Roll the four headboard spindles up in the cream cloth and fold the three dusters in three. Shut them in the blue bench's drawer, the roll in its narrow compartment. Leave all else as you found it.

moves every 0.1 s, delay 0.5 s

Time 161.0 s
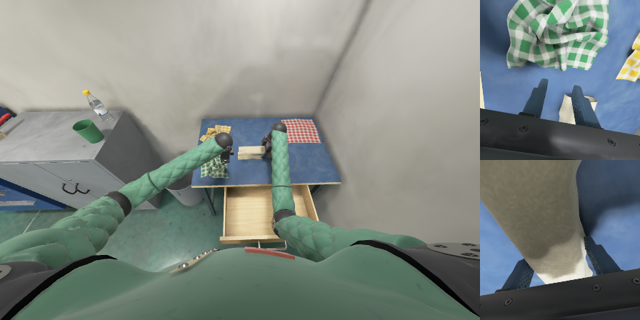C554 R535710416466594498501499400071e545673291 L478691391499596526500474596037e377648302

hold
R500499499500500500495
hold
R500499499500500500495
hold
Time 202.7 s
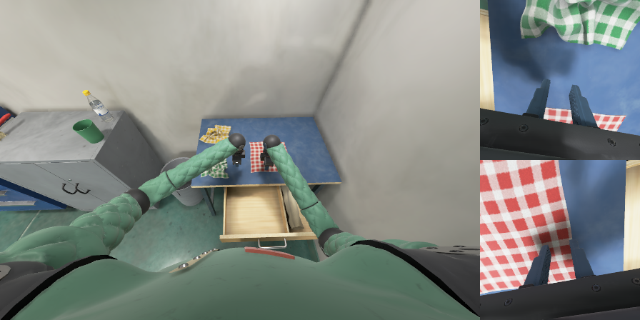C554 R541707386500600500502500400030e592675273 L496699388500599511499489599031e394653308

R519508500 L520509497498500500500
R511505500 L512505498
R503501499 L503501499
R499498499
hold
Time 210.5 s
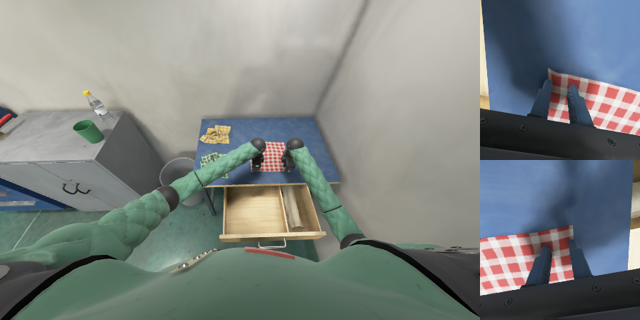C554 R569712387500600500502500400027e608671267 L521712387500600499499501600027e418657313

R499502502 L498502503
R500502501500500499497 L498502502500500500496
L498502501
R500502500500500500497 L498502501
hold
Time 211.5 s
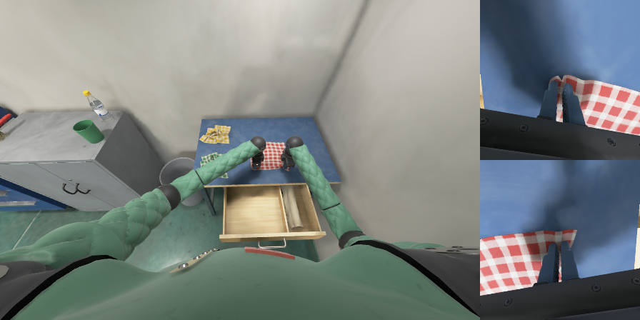C554 R569712389499600499501499400006e607670270 L521712389500600499499501600009e420656314

hold
R500502499500500500497
hold
hold
R500497500502500499500 L497496499
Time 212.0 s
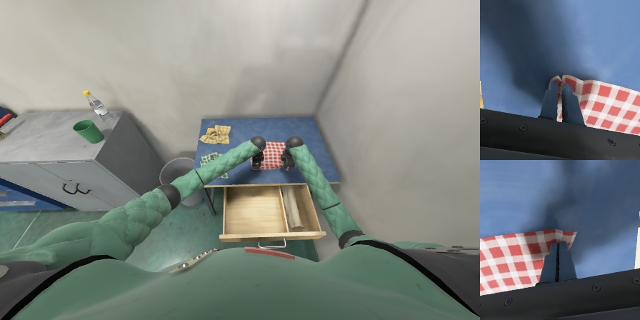C554 R569712389499600499502499400002e607670270 L521712389500600499499501600008e420656314

R500492500503500499500 L497490500502500500500
R500487500503500500500 L498486500503500500497
R499485499503500500500 L499485499503500500500
R499490499 L499490498
hold
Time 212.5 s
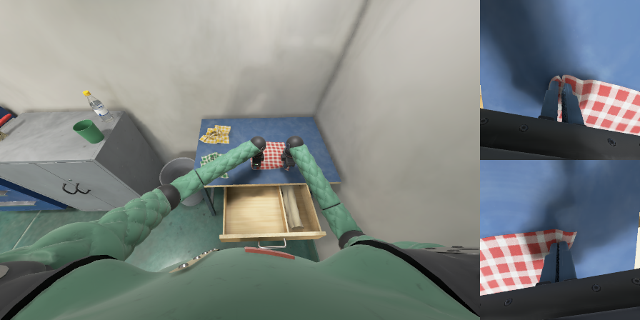C554 R569712389499600499502499400002e607670270 L521712389500600500499500600007e419656314

hold
L499499499
R499498499
L499498499
hold
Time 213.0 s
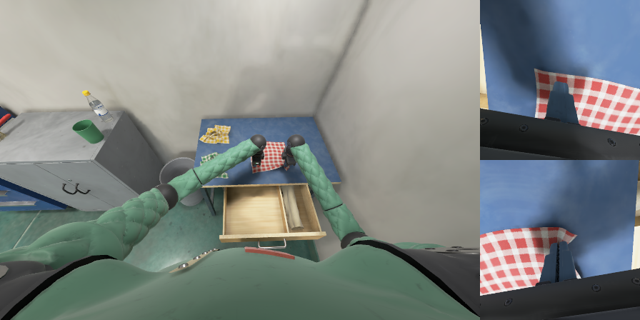C554 R569708389500600504502504400002e609670268 L521707389500600503499497600000e417655314

hold
R500500498500500500511 L501500497500500500513
R501501497499500500524 L503502496499500500525
R502501496498500500500 L503502495
R502500496498500500515 L503502495498500500517
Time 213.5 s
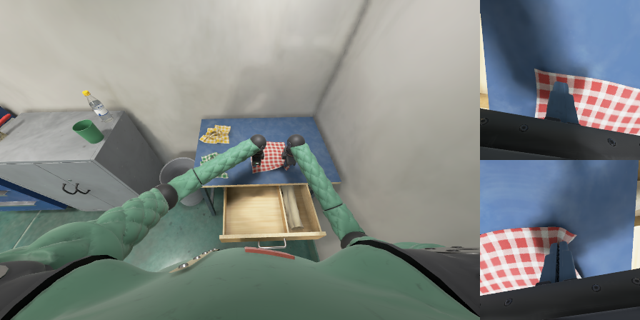C554 R569708389500600504502504400002e609670268 L520707389500600503499497600000e417655314

R501501496 L503502495
R500501496499500499500 L503501495499499500500
R500500497
L500499498
hold
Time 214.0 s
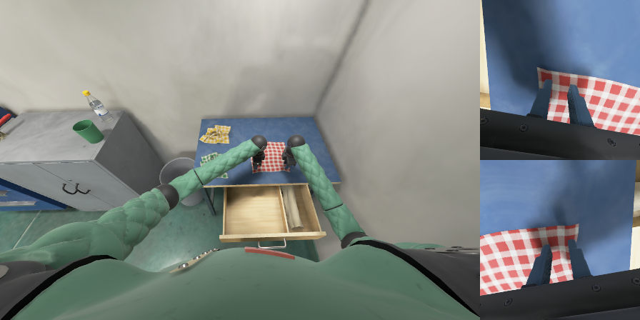C554 R569708388499600502502502400026e609670268 L522708388500600502499498600025e418656314

hold
R498504499 L499504499
R498508500 L499509499
R498508500499500500500 L499509499499500500500
R498505500 L500505499
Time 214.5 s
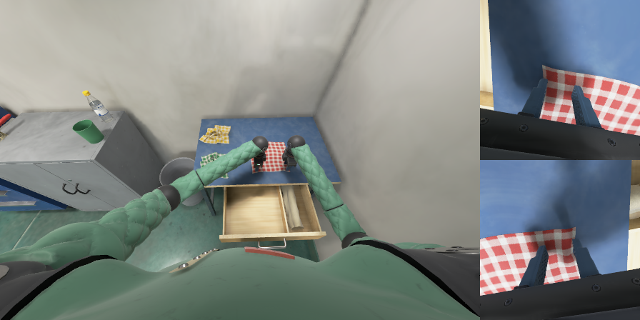C554 R570709387500600500502500400038e609670268 L523709386500600500498500600038e419656313

hold
R499501499500500500494 L499501499500501500494
hold
R500501500500500500494 L499501500500500499493
R500501501 L499501501500500499494
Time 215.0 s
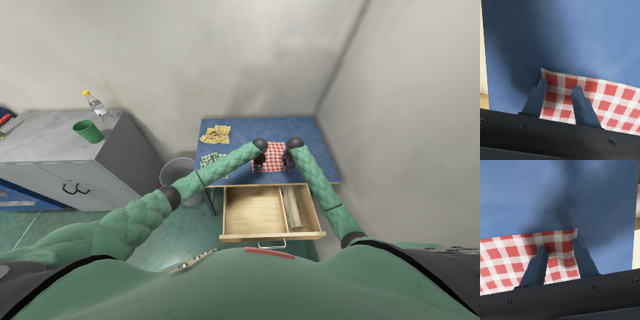C554 R569712388500600499502499400038e609670268 L523712386500600499498501600038e420657313

R500501502500500500495 L499501502500500500500
R499501503 L499501503500500500495
R499501503500500500494 L499501504
R499501504 L498501504500500500494
R499501504500500500495 L498501504
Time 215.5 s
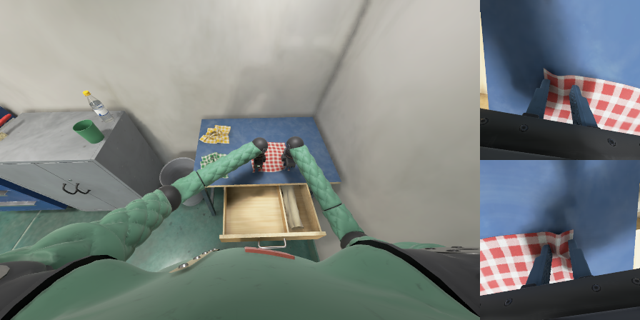C554 R569712388500600500502500400026e608670269 L523712387500600500499500600026e420657313

R499501503 L498501503500500500494
R500501502500500500496 L499501503
R500501501 L499501502500500500497
R500501500
R499501500 L498501500500500500504
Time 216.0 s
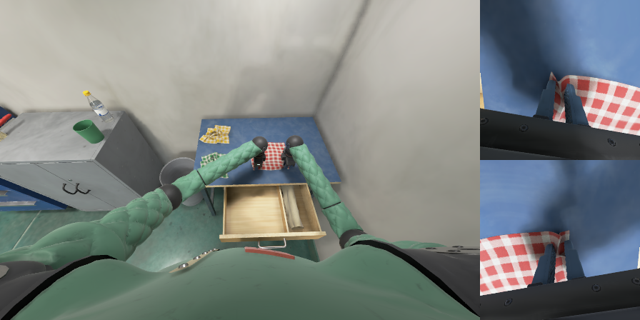C554 R569712391500600499502499400010e608670271 L523712389500600499499501600015e421656314

R499501500500500500497 L498501500500500500497
hold
hold
L499501499501499500497
hold
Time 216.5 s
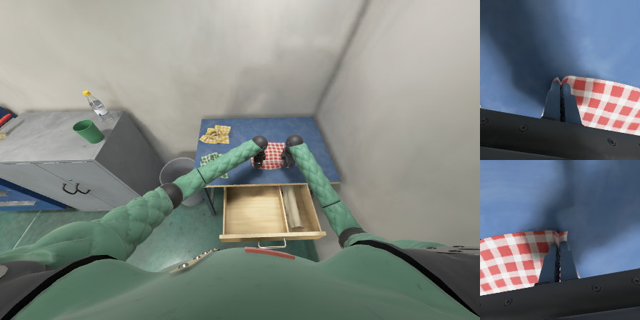C554 R569712392500600499502499400004e608669272 L523712390500600499499501600003e422655315

L498501498500500500500
hold
hold
hold
hold
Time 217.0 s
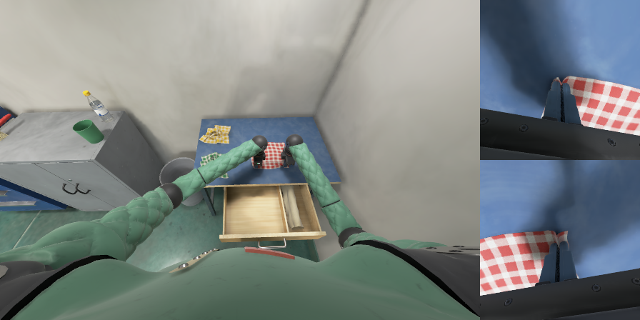C554 R569712392500600499502499400002e608669272 L523712391500600500498500600002e422655315

R500496498501500500500 L499497499501500500500
R500491498503500500500 L498491499502500500500
R499487498503500500500 L498487499503500500500
R499484497503500500500 L498484498503500500500
R499483497503501500500 L498483498503500501500
R499482497503500500500e498501501 L498483498503500501500
R497481496504500500500 L496482497504500500500
R494480495506500500500 L493481495505500500500
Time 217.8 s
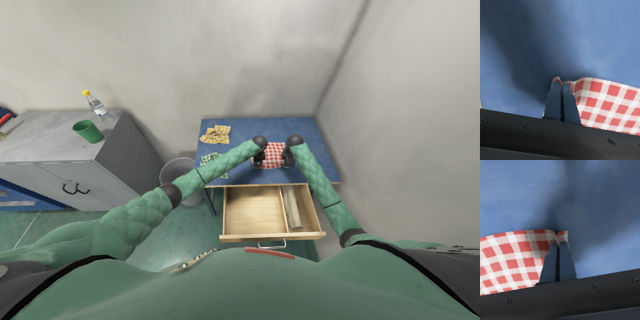C554 R569711391500600501502501400002e608669271 L523711390500600501499499600002e421655314

R491479492507500500500 L489479493506500500500
R488478489507500500500 L486478490507500501500
R485476487506500500500 L483476487507500501500
R483475486506500500500 L481475485507500501500
R482475485507500500500 L480475484506500500500
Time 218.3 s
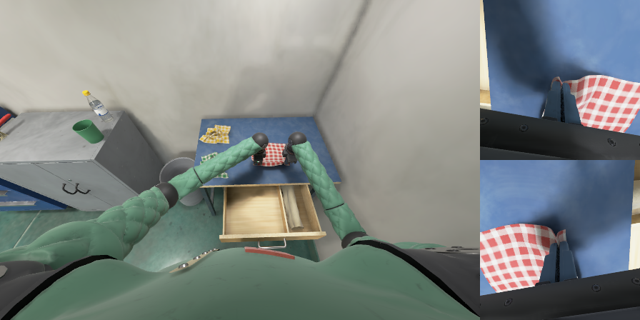C554 R568701390499600508501508400002e609670268 L522702389500600508499492600002e417655315

R481475484507500500500e494504491 L479476484506500500500
R483476484507500500500e493504491 L480476484506500501500
R483476483507500500500 L482476483507500501500
R485476483506500500500 L483476483507499501500
R485475481506500500500 L483475482506499501500
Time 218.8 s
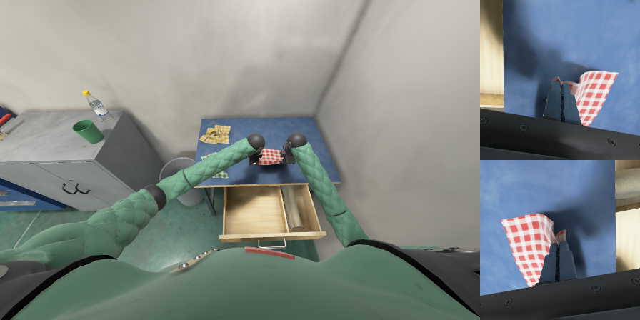C554 R561690384499598520501520402002e610671263 L514690384500598520499480598002e406654312

R485474480507500500500 L483474481506500501500
R485473479507500500500 L483474479506500501500
R485475478506501500500e495503492 L484475478507500501500
R486478478506500500500e494504491 L485478478507500501500
R488482478507500500500e497502488 L487483478506500501500
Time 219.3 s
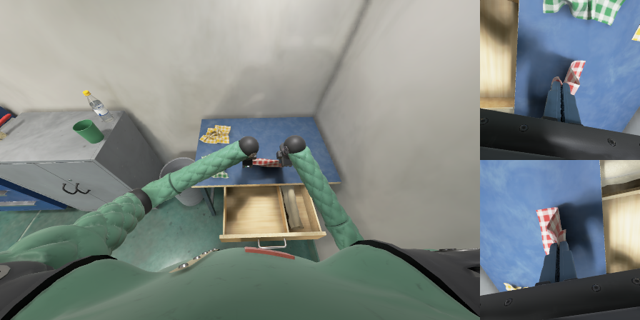C554 R553677376498595532501532405002e609672256 L505677375499595532499468595002e394653308

R491488479506500500500e500501485 L490489478505500501500
R493495477 L492494477504500500500
R495500477 L494500477
R497504479501501499500 L495504479
R498506484 L497506483
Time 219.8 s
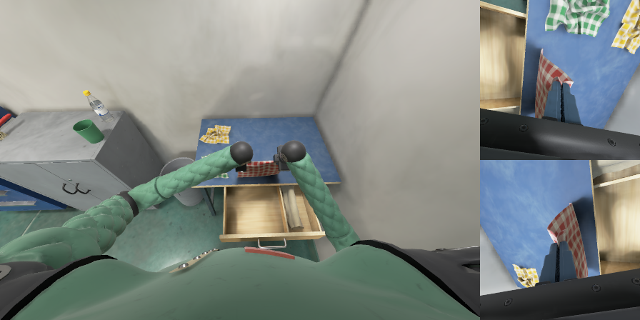C554 R545665365498590543501543410002e608674250 L498665365499590543499457590002e384651305

R499511490499500500500 L498511491499499501500
R500516497498500500500 L499516498498499501500
R501522500498500499500 L500522501497500500500
R500526501498500499500e497501494 L499527501
R500527501498500500500e496502494 L499527500498500500500
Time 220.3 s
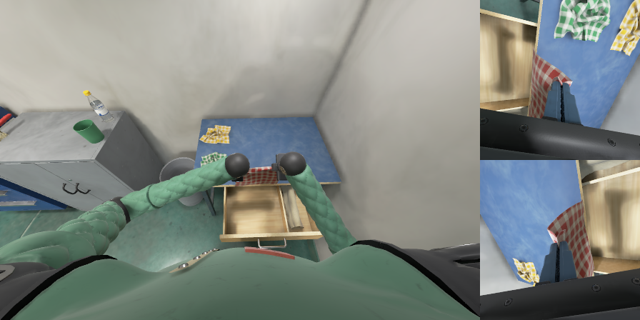C554 R542664355498588547501547412002e610674240 L494664354499588547499453588002e379652299

R500525500498500500500e497501496 L499525500498500500500
R501523500497500499500 L499522501498500500500
R500520501 L499520501498500500500
R500518502498500500500 L499519501497500500500
R500517502498500500500 L499517502497500500500
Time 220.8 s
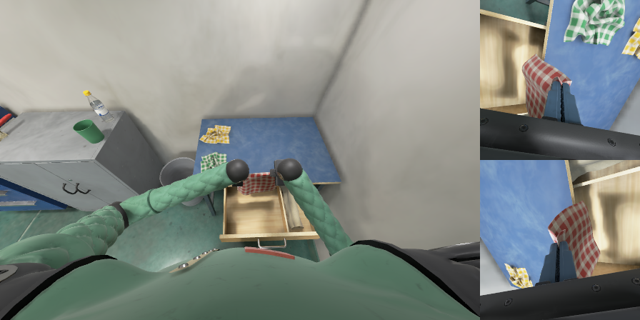C554 R542675354498590544501544410002e610674235 L494675353499590544499456590002e378654295

R501515502497500499500 L499515502498500500500
R500513501 L499513502498500500500
R500508500 L499508501
hold
hold
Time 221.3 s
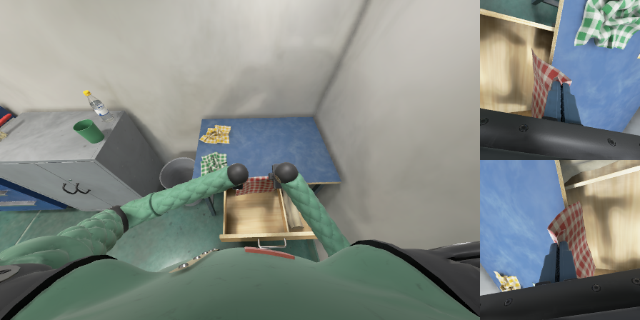C554 R542686355498592540501540408002e610674233 L494686354499592540499460592002e378656292

L499499499
hold
hold
hold
hold
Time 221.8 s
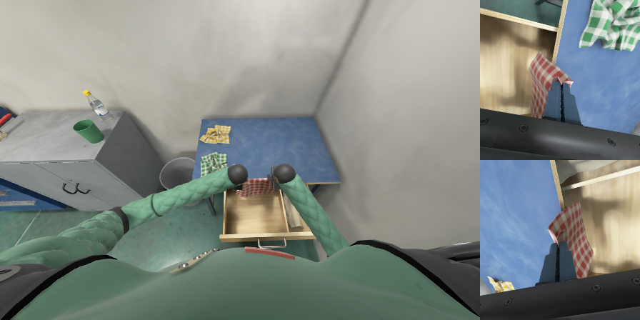C554 R542691355498592538502538408002e609674233 L494691354499593537499463593002e378657291

hold
hold
hold
hold
hold
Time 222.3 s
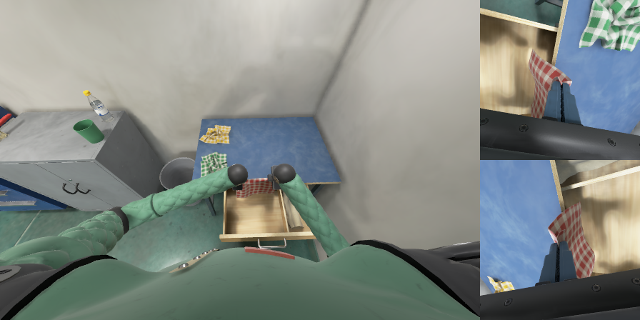C554 R542691355498592538502538408002e609674233 L494691354499593537499463593002e378657291

hold
hold
hold
hold
hold
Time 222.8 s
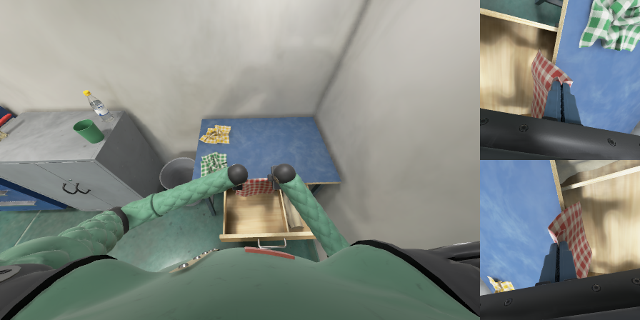C554 R542691355498592538502538408002e609674233 L494691354499593537499463593002e378657291

hold
hold
hold
hold
hold
hold
